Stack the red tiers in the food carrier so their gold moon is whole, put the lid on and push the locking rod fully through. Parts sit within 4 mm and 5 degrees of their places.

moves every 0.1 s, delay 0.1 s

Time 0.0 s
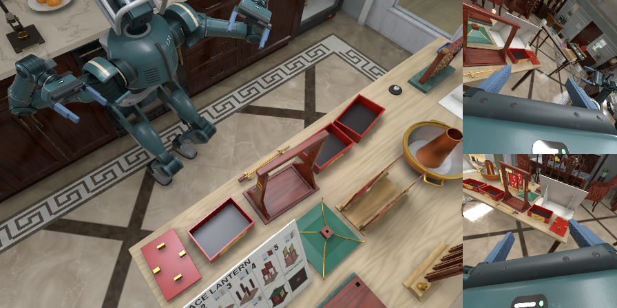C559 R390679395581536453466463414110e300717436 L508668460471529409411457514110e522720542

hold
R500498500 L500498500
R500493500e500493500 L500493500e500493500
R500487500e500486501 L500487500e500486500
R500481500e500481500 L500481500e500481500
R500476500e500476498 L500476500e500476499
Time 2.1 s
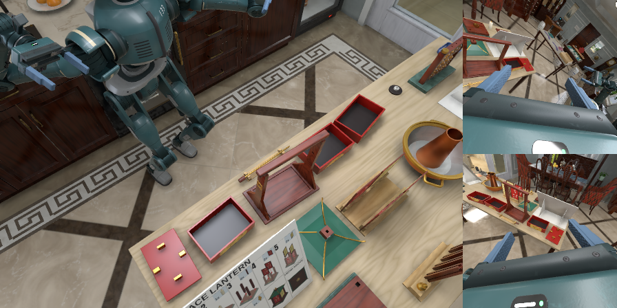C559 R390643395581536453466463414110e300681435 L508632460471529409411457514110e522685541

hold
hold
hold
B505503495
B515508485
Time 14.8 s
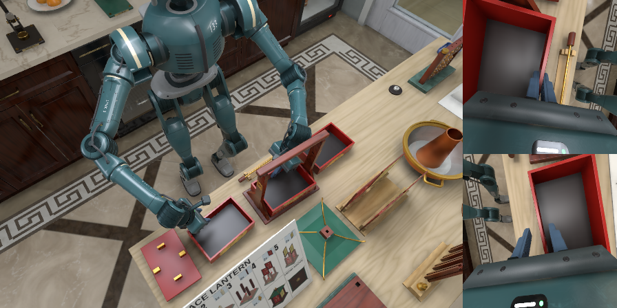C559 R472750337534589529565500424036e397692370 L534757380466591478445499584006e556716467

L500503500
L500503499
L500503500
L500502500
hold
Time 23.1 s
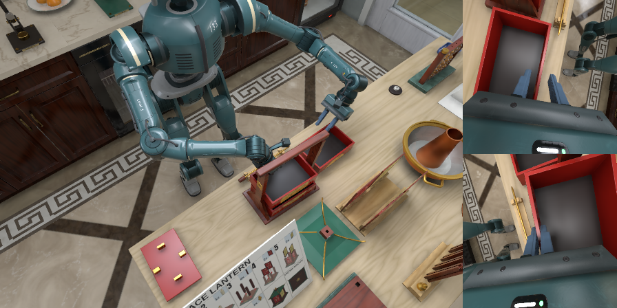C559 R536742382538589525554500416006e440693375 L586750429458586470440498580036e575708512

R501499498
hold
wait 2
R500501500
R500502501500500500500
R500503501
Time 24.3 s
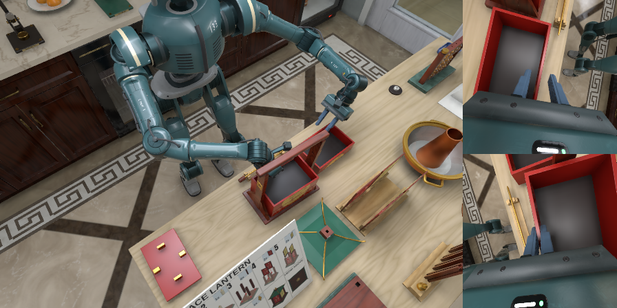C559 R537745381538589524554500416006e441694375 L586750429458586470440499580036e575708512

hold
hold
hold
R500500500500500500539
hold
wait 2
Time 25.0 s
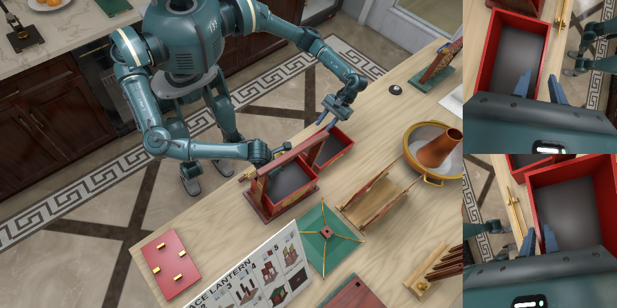C559 R537745381538589525554500416027e441694375 L586750429458586470440499580036e575708512

hold
hold
hold
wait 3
R497498504 L497505499
R494494508 L493510497
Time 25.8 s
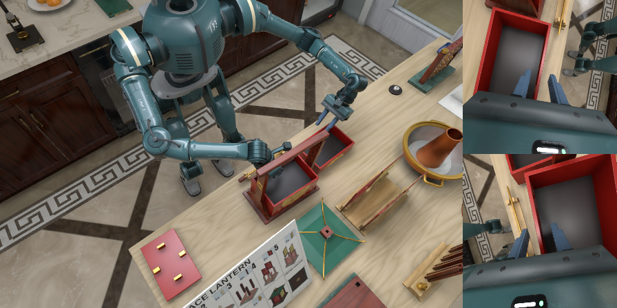C559 R536745382538589525554500416045e440694375 L586750429458586470439499580036e574709512

R493484505 L490515495
R493474500 L489518494499500500500
R492470498 L490519493
R489473499 L491519493
R482482505500500501500 L493515494
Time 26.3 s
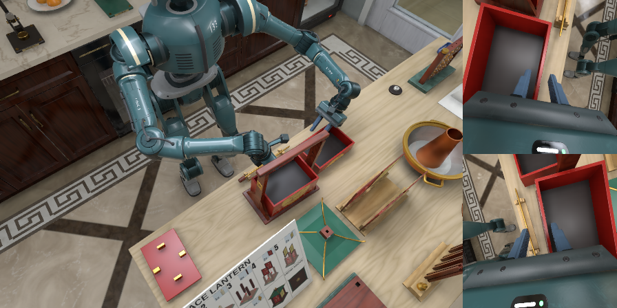C559 R532733383538589524554500416045e435689372 L581759426458586469439499580036e572713511

R474491510499500503500 L495510496500500500464
R466498507498500503500 L498504499
R459500499498499503500
R456502487499499504500
R455503477499500504500 L500500500
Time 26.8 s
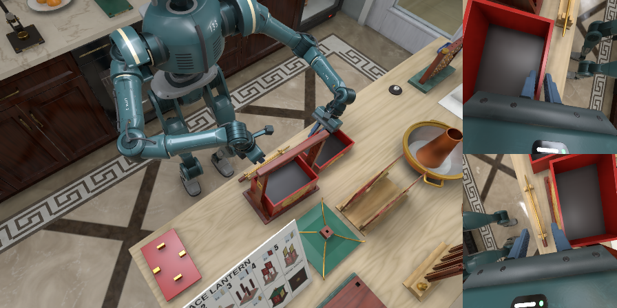C559 R515730384534591522554500416045e419687367 L579763425458586469440499580009e571714510

R455505472498500504500
R454506471497500505500
R455510471496500508500
R456514471495499510500
R459517473493499511500
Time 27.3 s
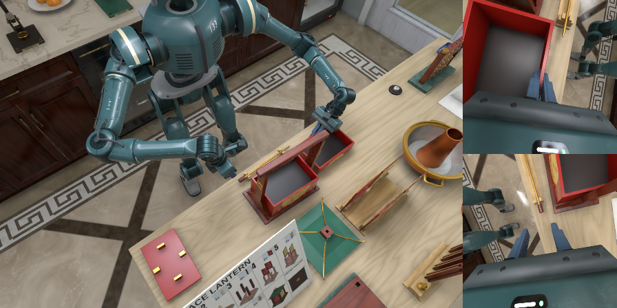C559 R490734369524596516554500416045e400685367 L579763425458586469440499580006e571714510

R464517477493500511500
R474513483494500509500
R485508490496500506500
R493504495
hold
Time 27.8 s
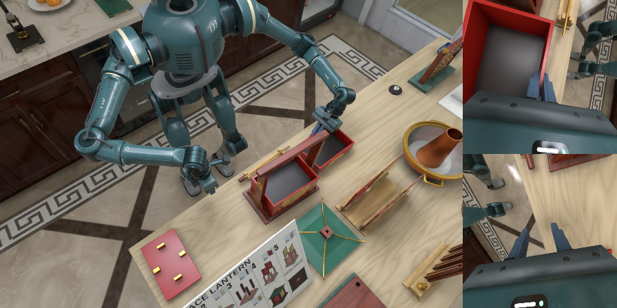C559 R475740360509599506554500416045e396685368 L579763425458586469440499580006e571714510

R500500500
hold
hold
hold
R497502492498500502500 L500491500
R494504482497500505500 L500480500e502496501
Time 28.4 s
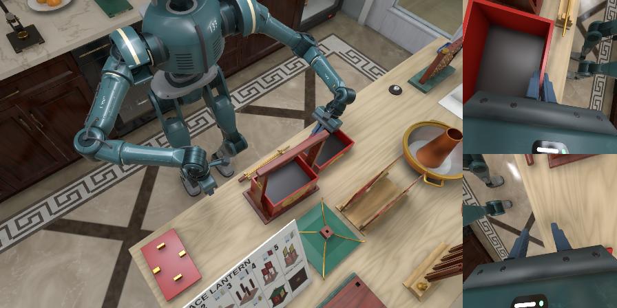C559 R474741358508600505554500416045e396684368 L579762425458586470439499580006e571714510

R489506469495500509500 L501465499e505492501
R485508458492500512500 L500455500e508487501
R483509451491499513500 L500450500e509485500
R483509450491499513500 L498451502
R483509450491500513500 L493458509500501500500
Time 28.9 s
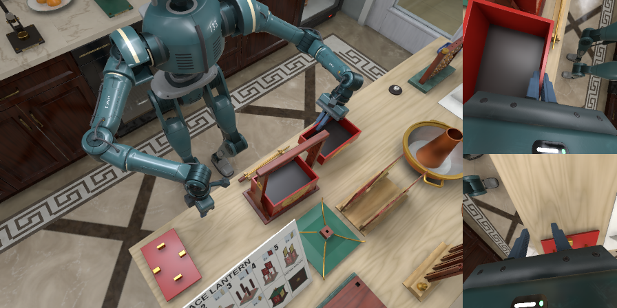C559 R467745336487599493555501416045e404683367 L579738425459586470439499579006e575707511

R482509449490500514500 L487465516500503500500
R483508453491499513500 L479477521499504500500
R486506459492499511500 L473486521499505500500
R490504471494499508500 L467492507
R494503481496500505500 L462495489500502500500
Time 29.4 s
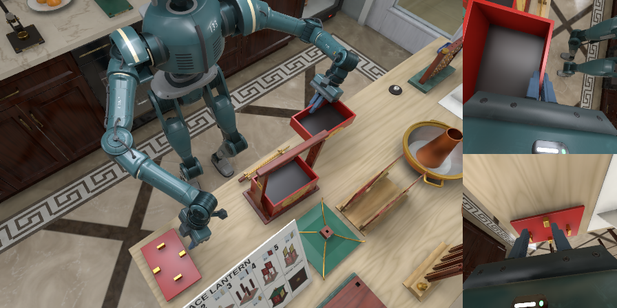C559 R459749313466592479555501416045e417684367 L567727434457586472444499583006e576702519

R498502490497500502500 L457498476
L456499470
R500500500 L455499469499500501500
L455499468e490516461
L456499468e488515459
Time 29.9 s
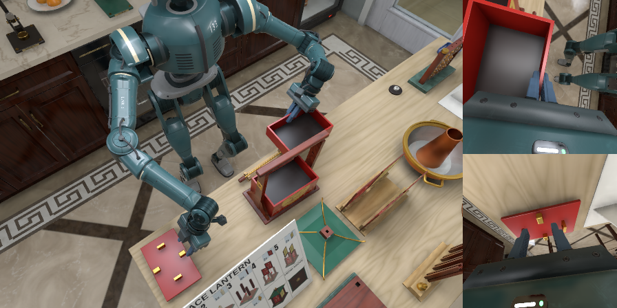C559 R458750311464591477555500416045e418684367 L542726418457586473445499583006e574710501

L457499469
L458499471
L463498473
L473499480
L483499488
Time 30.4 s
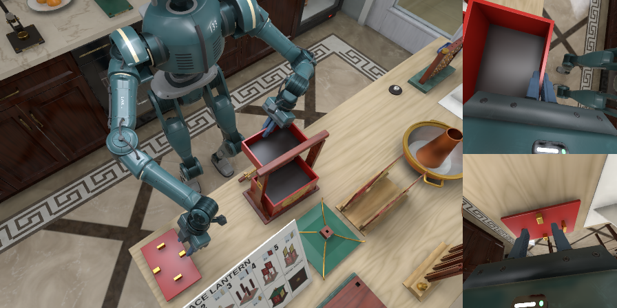C559 R458750311464591477555500416045e418684367 L522726403457586473445499583006e567714481

L493499495
L498499499
hold
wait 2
L503501494
L507503487
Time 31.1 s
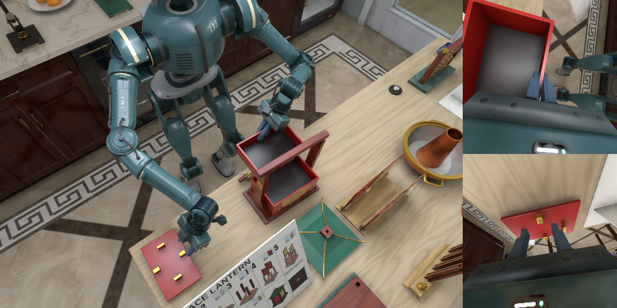C559 R458750311464591477555500416045e418684367 L520726402457586472445499583006e566714479

L511505480
L515507475
L518507472
L518507473
L516505476
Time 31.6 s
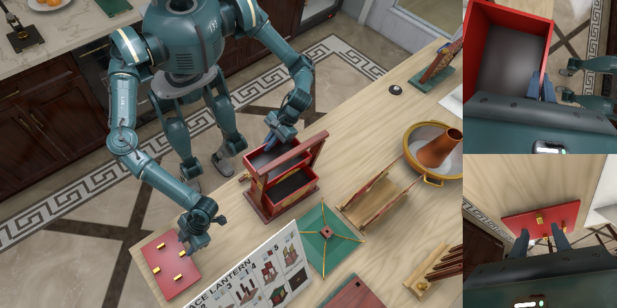C559 R458750311464591477555500416045e418684367 L528730389456586473445498584006e564711471

L513504479
L510503484
L507501489e495499492
L504500494
hold
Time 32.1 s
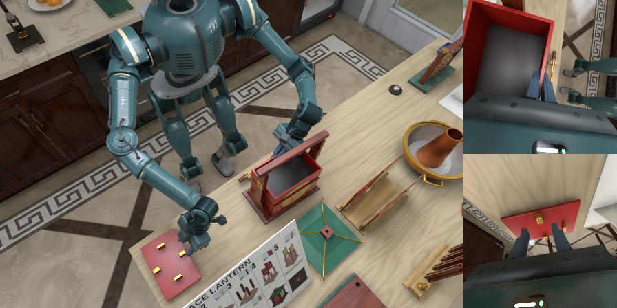C559 R458750311464591477555500416045e418684367 L533732380456586472445499583006e561709466

hold
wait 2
L501500500
L502502501499500499500
L501503501
L500503500
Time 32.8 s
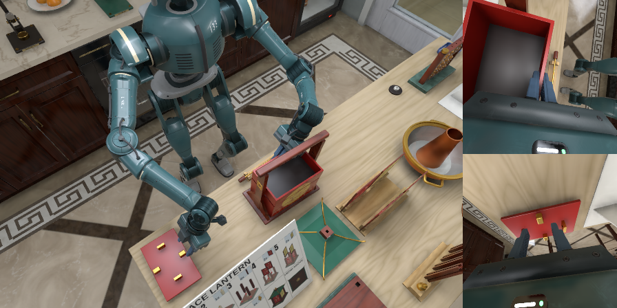C559 R458750311464591477555500416045e418684367 L534733380457586472445500583006e562710467

L500503500
L500503500
L500502500
hold
hold
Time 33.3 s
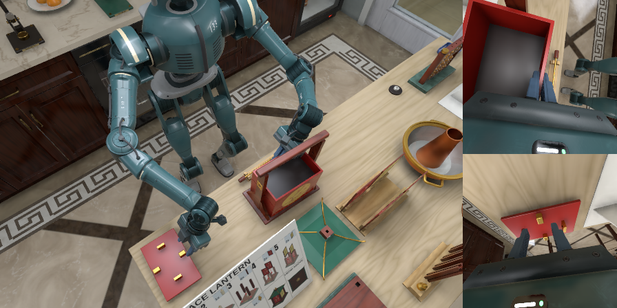C559 R458750311464591477555500416045e418684367 L534734380457586472445500583006e561710467

hold
hold
L500501500500500500539
hold
hold
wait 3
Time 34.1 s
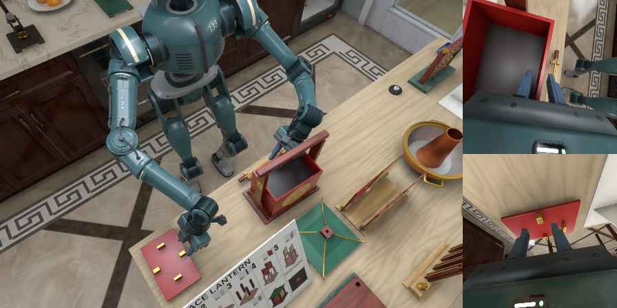C559 R458750311464591477555500416045e418684367 L534735380457586472445500583039e561710467

hold
hold
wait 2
R499507499 L497498504
R497515497 L496494509
R494521496500499500500 L499485509
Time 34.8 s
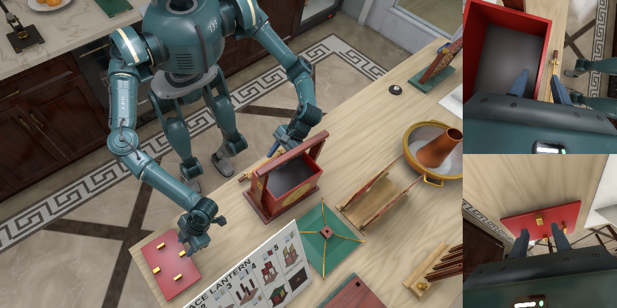C559 R457753310464591477555500416045e419685367 L533733382457586472445500583045e562711468

R493523495 L503476507
R493520495 L505471506
R495514497500500500460 L505471508
R497506499499500500460 L502480517500499500500
R499502500499500500460 L501491526501498500500
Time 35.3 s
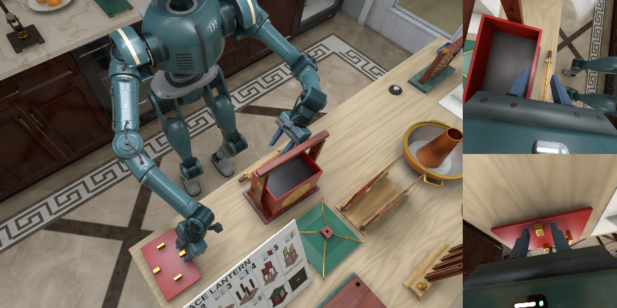C559 R454762308465591477555500417033e420690368 L535720388457586471444500583045e566706470

R500500499500500500467 L506496533501498500500
L514495535501497500500
L527494533501497499500e513500532
L537493530501497499500e512497531
L542493528501497500500
